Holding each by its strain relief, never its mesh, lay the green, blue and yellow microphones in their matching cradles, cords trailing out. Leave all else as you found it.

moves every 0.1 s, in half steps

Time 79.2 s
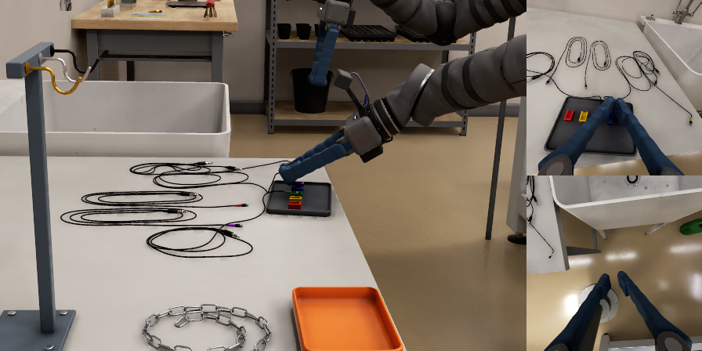C516 R529570662483598498489500599015e602542706 L510592563418556512514500599001e603524489

L498502500495498472500
L496502500494498462500e466430530
L498502500494498456500
L498502500494498454500
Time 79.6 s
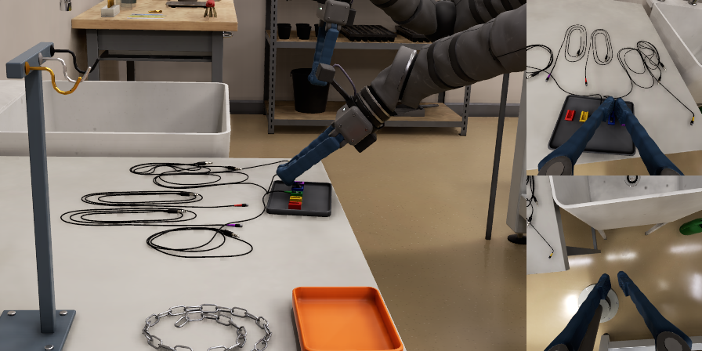C516 R529570662483598498489500599015e602542706 L509592563429569509513500599001e599516493

L498504500494496454500
L498506500494496454500
L498508500496496454500
L498510502496496454500
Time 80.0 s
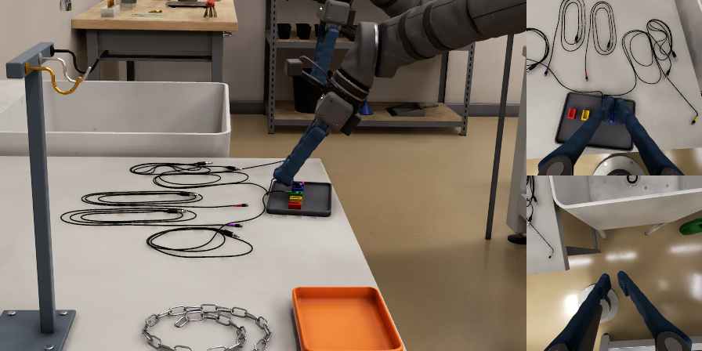C516 R529570662483598498489500599015e602542706 L509593563449586505511501599001e594508501

L498510502496496454500
L498510502496496456500
L500510502496496458500
L502508502498498470500
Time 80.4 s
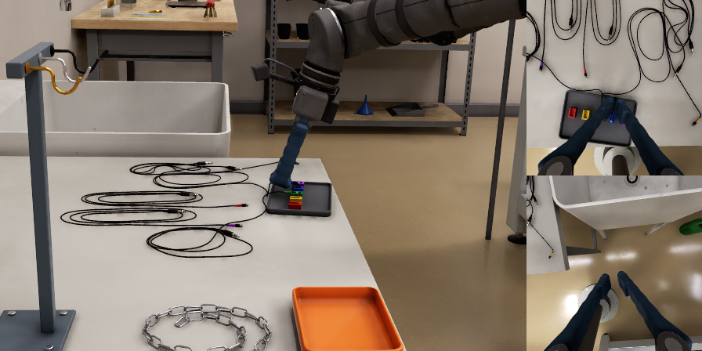C516 R529570662483598498489500599015e602542706 L508595563472596502509500600001e590509513

hold
L502502502500500494500
hold
hold
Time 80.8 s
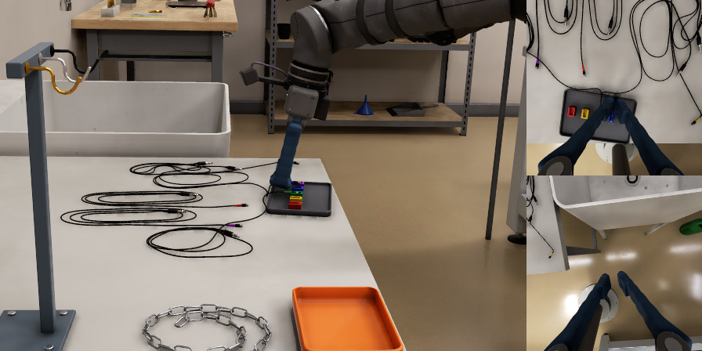C516 R529570662483598498489500599015e602542706 L508595563479598502508500600001e589510517

hold
L500500498500492500500
L502502498500484500500
L502502498
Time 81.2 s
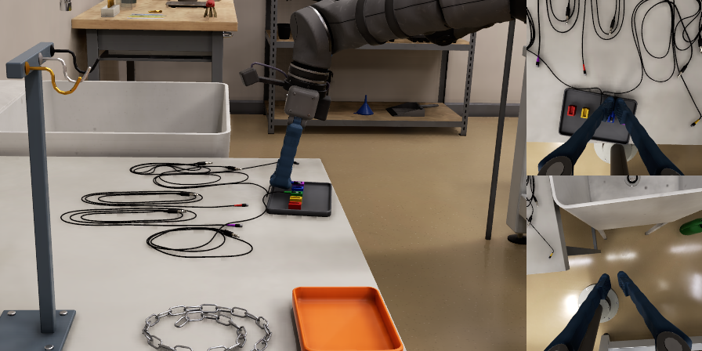C516 R529570662483598498489500599015e602542706 L508596563479598501505500600001e589510517

L500504498
L500504498500496500500
L500504500
hold
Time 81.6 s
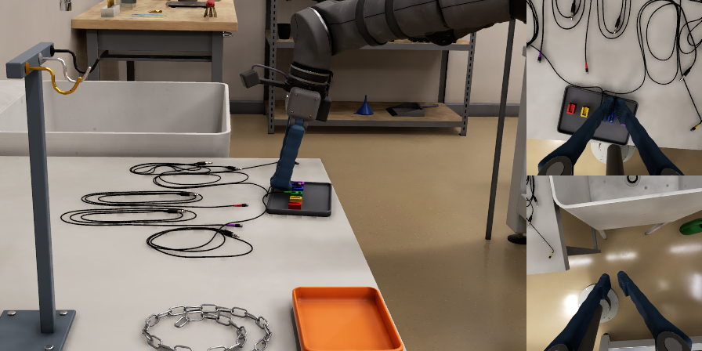C516 R529570662483598498489500599015e602542706 L509596562479598500501500600001e589510518

L502504500
hold
hold
L502502500
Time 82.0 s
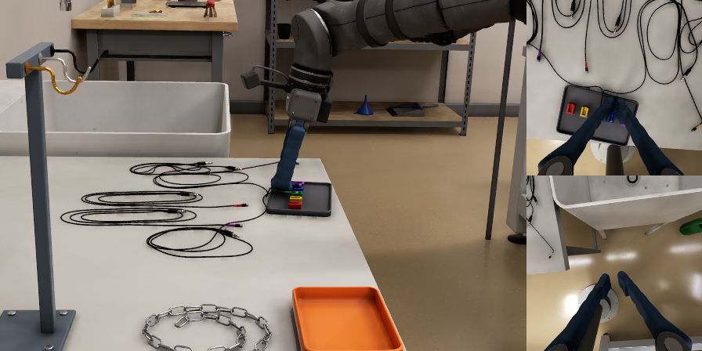C516 R529570662483598498489500599015e602542706 L509597562479598500501500600001e589510517

hold
L502504500
hold
hold
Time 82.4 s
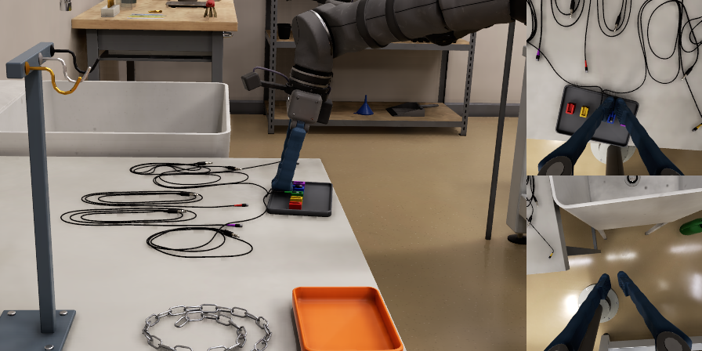C516 R529570662483598498489500599015e602542706 L509597563479598500501500600001e589511517

hold
hold
L500500500500500500510
L500500500500500500507
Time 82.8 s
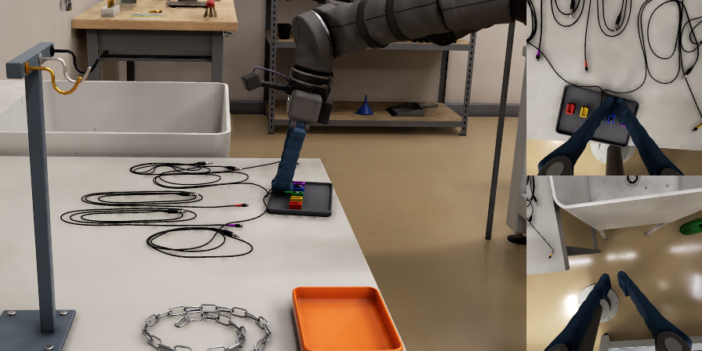C516 R529570662483598498489500599015e602542706 L509597563479598500501500600001e589511517

hold
hold
hold
hold
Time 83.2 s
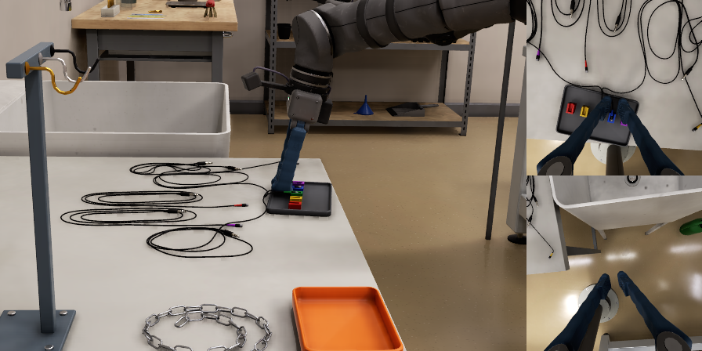C516 R529570662483598498489500599015e602542706 L509597563479598500501500600013e589511517

L500494500500500502500
L498480500500502504500e501480490
L498470500499504512500
L498466500501506524500
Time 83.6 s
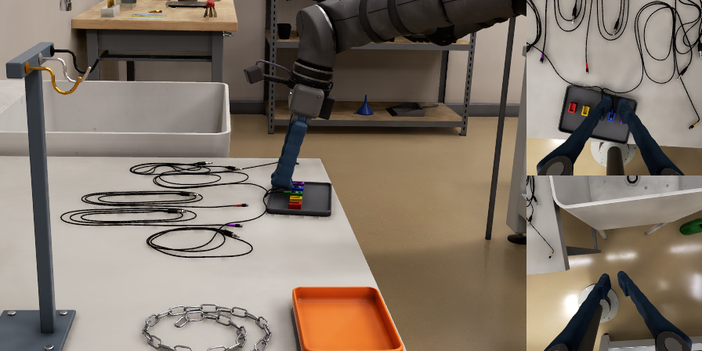C516 R529570662483598498489500599015e602542706 L509594563475597500502500600013e589508516

L502468498500510534500
L504472500502512538500
L506476502502510532500
L504486504503506520500
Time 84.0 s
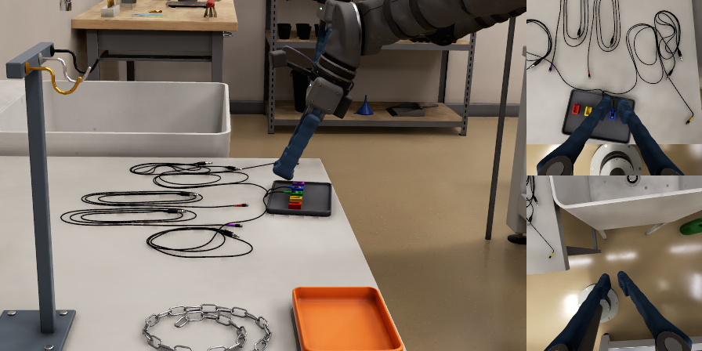C516 R529570662483598498489500599015e602542706 L509590563457590503507501600013e592503505

hold
hold
hold
hold
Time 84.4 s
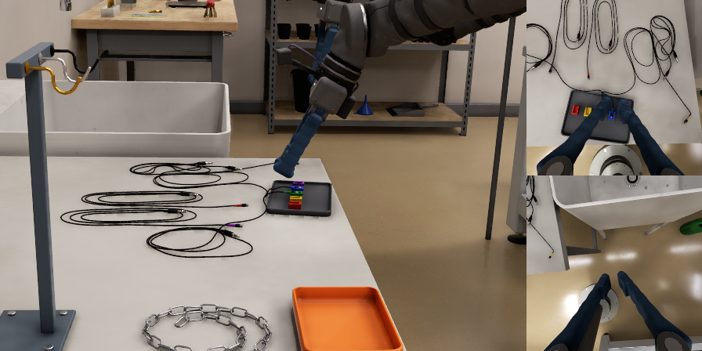C516 R529570662483598498489500599015e602542706 L509589563455589504508500600013e593503503

hold
hold
hold
hold
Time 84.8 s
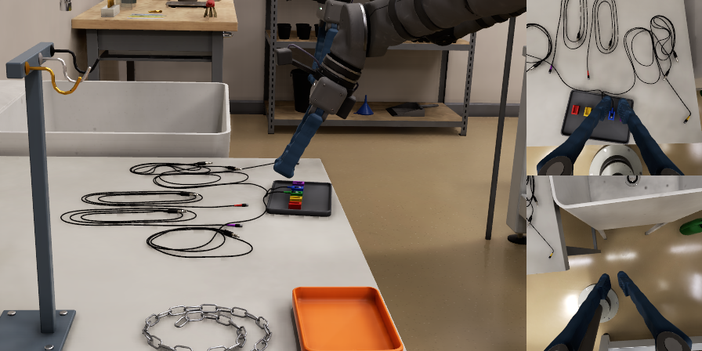C516 R529570662483598498489500599015e602542706 L509589563455589504508500600013e593503503

hold
L501494516500504498503
L504490538500506498503
L504490568500510496503
L505498592498512494503e478498569
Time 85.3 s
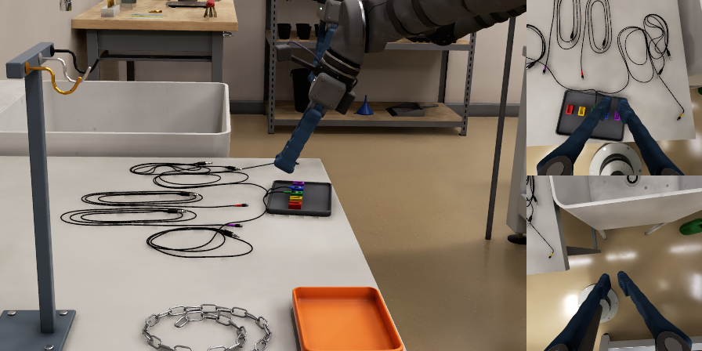C516 R529570662483598498489500599015e602542706 L510588568456590505511500599016e592503506

L504506608498514492500
L504510618498516492500
L504512622498516492500
L504512624498516492500
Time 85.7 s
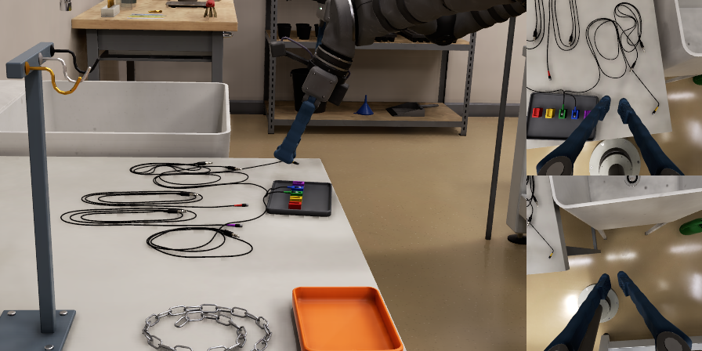C516 R529570662483598498489500599015e602542706 L510589586461592508519500598016e588505521

L506512622498516492500
L506512616498516492500
L505510598498514494500
L504510578498510496500
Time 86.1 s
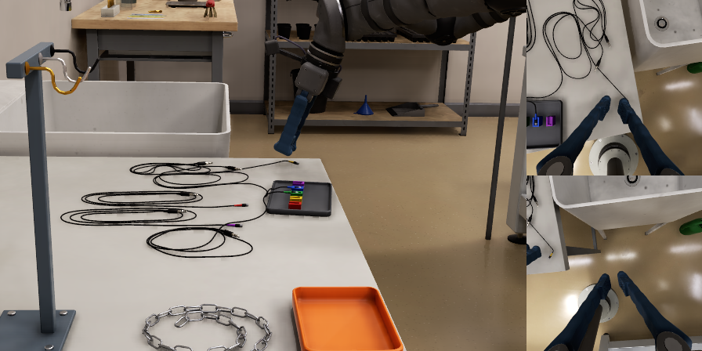C516 R529570662483598498489500599015e602542706 L511591605466594510528500596016e588510539

L504506548
hold
L500500508
hold
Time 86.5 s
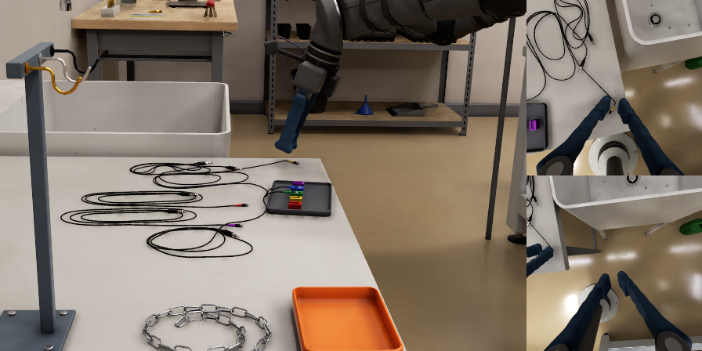C516 R529570662483598498489500599015e602542706 L512592611467594510530500595016e588511545

hold
hold
L500516502
L500532502e503512512
L500540502500498500500
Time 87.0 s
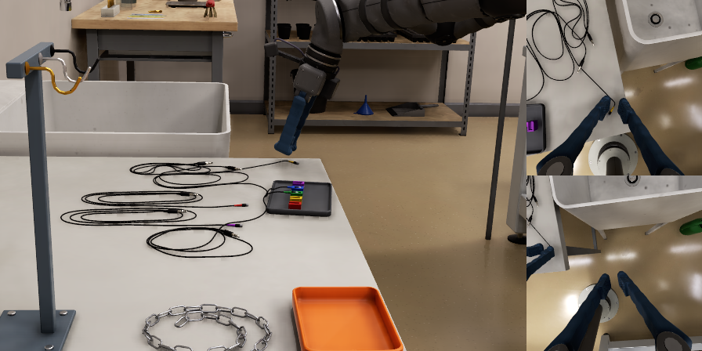C516 R529570662483598498489500599015e602542706 L512594612467594510530500595016e589512546

L500536502
L500524502
L500514500
hold
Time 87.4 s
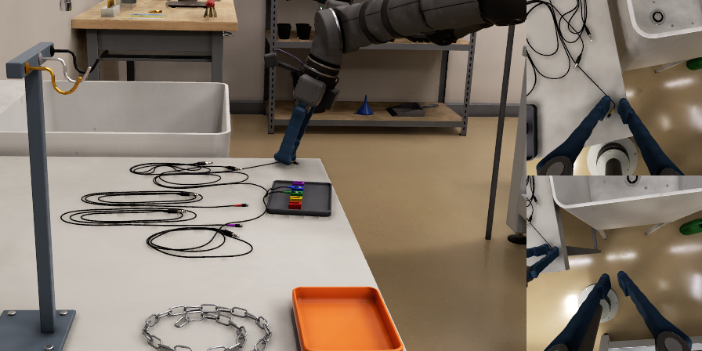C516 R529570662483598498489500599015e602542706 L512598612467594510529500596016e589514548

L500508500500500500492
L500508500500500500492
L500508500500500500492
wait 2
L500506500500500500495
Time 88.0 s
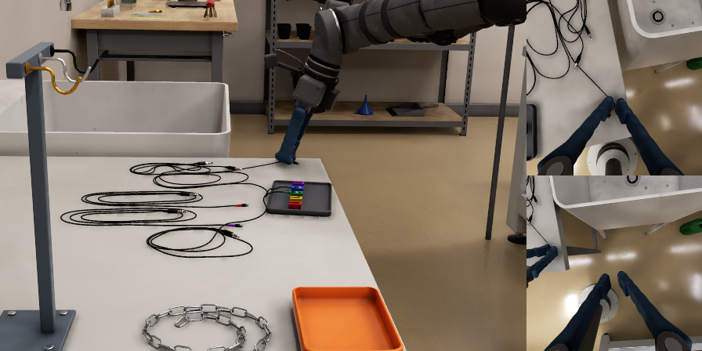C516 R529570662483598498489500599015e602542706 L512598612467594510529500596006e589514548

hold
hold
hold
hold
hold
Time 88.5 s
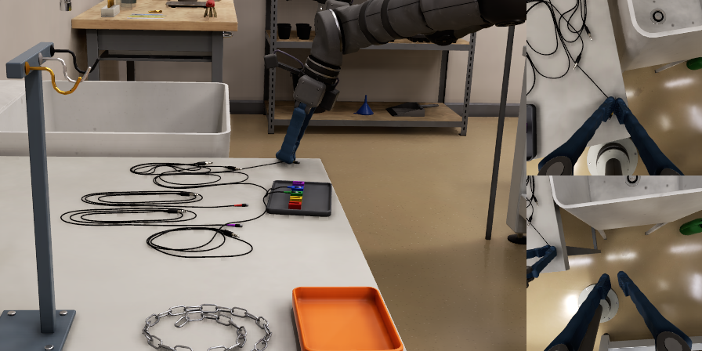C516 R529570662483598498489500599015e602542706 L512598612467594510529500596000e589514548

hold
hold
hold
hold
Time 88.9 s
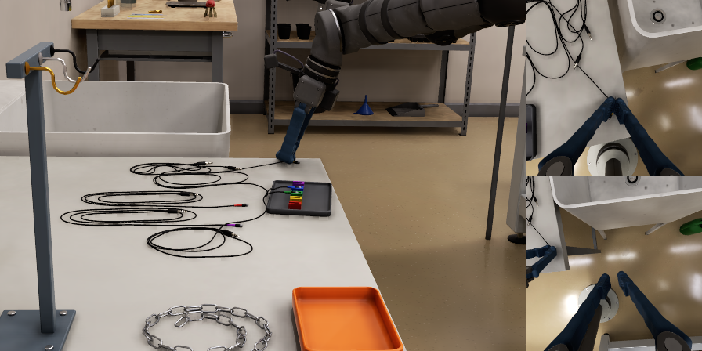C516 R529570662483598498489500599015e602542706 L512598612467594510529500596000e589514548

L511504487498512496500
L521504473498522494500
L530504461497518490500
L532504458497504490500
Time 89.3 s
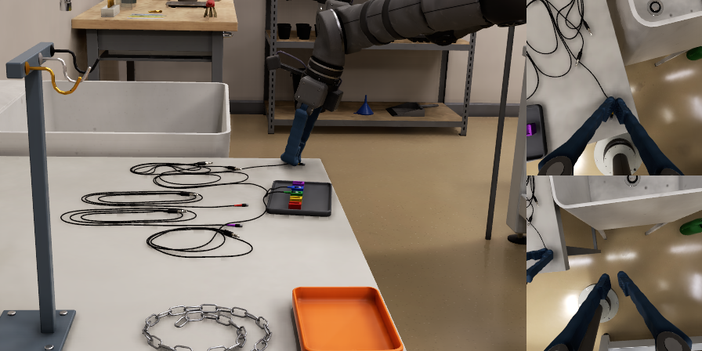C516 R529570662483598498489500599015e602542706 L515598608471595511537500593000e588514543

L528504465499484490500
L524504469498468494500
L519504475498458494500
L515504479498458496500
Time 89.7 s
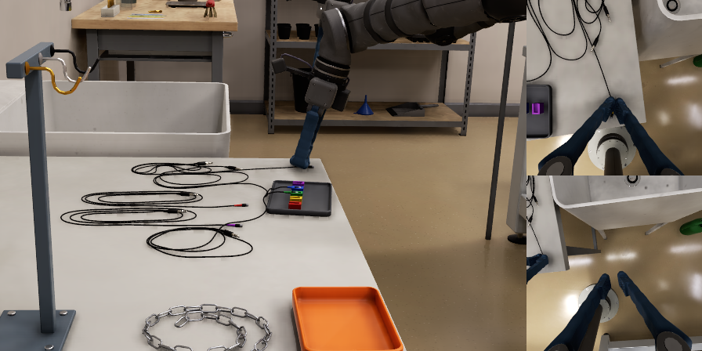C516 R529570662483598498489500599015e602542706 L518598604473596506521500598000e588512539

L511504485498468496500
L506504492498482498510
L502504496498492498509
hold
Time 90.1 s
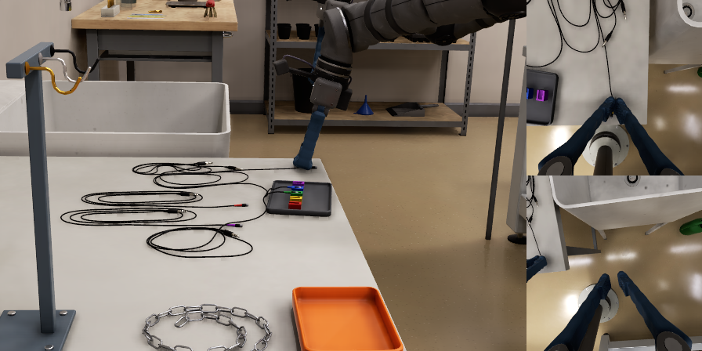C516 R529570662483598498489500599015e602542706 L519599602474597502510500599000e588511540

hold
L500504498500500500500
hold
L502506506
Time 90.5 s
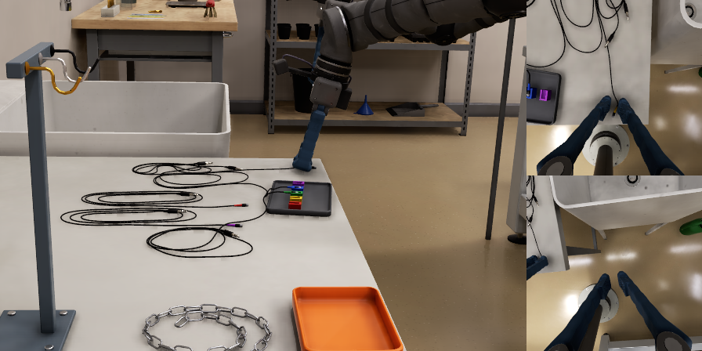C516 R529570662483598498489500599015e602542706 L519598601474597502510500600014e588511539

L502498506
L502490506
hold
hold
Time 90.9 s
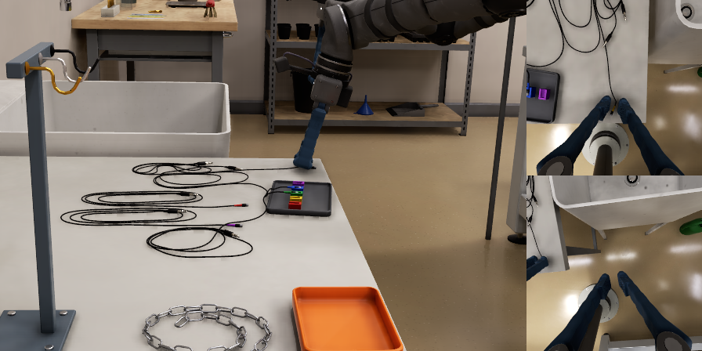C516 R529570662483598498489500599015e602542706 L520597602474597502510500600015e588510539

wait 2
L500498500
hold
L498504502500498500500
L494512504500494500500
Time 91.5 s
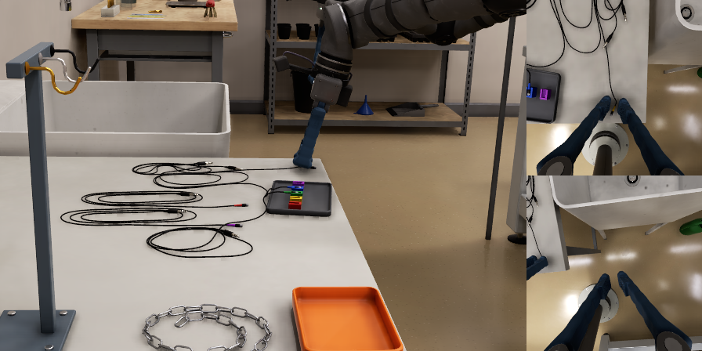C516 R529570662483598498489500599015e602542706 L519597602474597502509500600015e588510539

L494516504500494500500
hold
L498506502
hold
L498506502500498500493
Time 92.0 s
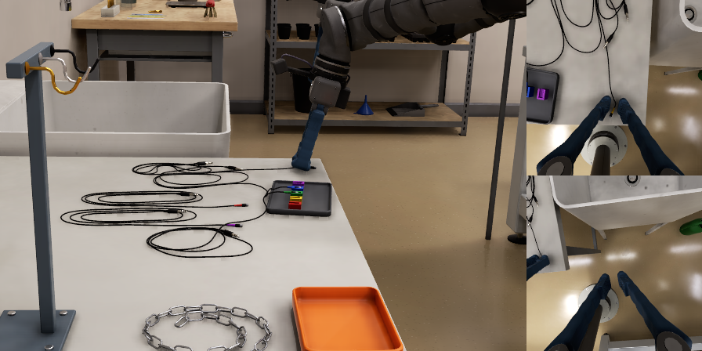C516 R529570662483598498489500599015e602542706 L519598602474597502507500600015e588511541

L498506502500498500493
L498506502500500500493
hold
L500506500500500502494
